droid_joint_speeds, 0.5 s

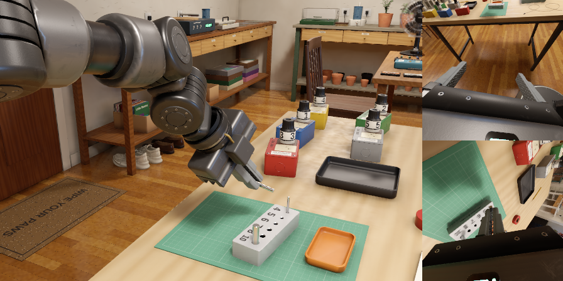R joints -55 121 42 82 -44 -9 31, 662 -602 92, 62 -23 -75, 76 -6 65, 4. L joints 126 47 -138 144 0 -17 -103, 418 91 131, 33 -80 -50, -93 -19 -31, 110. Torso joints 568. Camera 107 -892 385, 78 53 -34, 56 -83 0

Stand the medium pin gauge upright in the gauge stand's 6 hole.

[0.04, -0.07, -0.13, 0.24, 0.14, -0.57, 1.75, 1.00, 0.00, 0.00, 0.00, 0.00, 0.00, 0.00, 0.00, 0.00, 0.000]
